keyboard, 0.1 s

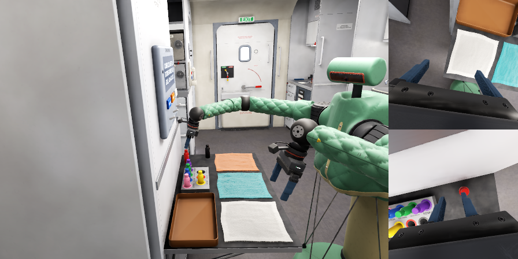R -76 554 1400, -34 94 1, 4 0 100, 38. L 268 459 729, -34 94 1, 2 0 100, 110. Base. Camera 694, -2 31 95, 100 5 0

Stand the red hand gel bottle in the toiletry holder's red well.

R> a2 f6 w10
